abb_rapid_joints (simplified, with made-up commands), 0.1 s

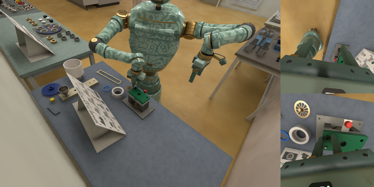R joints 83 20 -88 104 111 -110 -51, 427 -40 144, -1 0 -100, 18 98 0, 23. L joints 132 60 -113 113 -108 110 -107, 435 300 328, 0 0 -100, 86 -51 0, 81. Torso joints 308. Base. Camera 1089 104 792, -68 -11 -73, -23 97 7
T_ROB_R: MoveAbsJ [83.2,20.4,-88.0,103.7,111.3,-109.9,-51.2], v10, fine, tool0;
T_ROB_R: g_MoveTo 23.5;
T_ROB_L: MoveAbsJ [132.4,60.3,-113.3,113.0,-107.9,109.8,-107.2], v10, fine, tool0;
T_ROB_L: g_MoveTo 81.4;
Set_torso [308.0];
Set_base [0.0,0.0,0.0];

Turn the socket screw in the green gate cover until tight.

T_ROB_R: MoveAbsJ [79.8,20.4,-83.9,104.2,111.0,-114.3,-78.1], v200, fine, tool0;
T_ROB_L: MoveAbsJ [132.6,60.3,-113.3,113.0,-107.8,110.0,-107.2], v10, fine, tool0;
Set_torso [306.8];
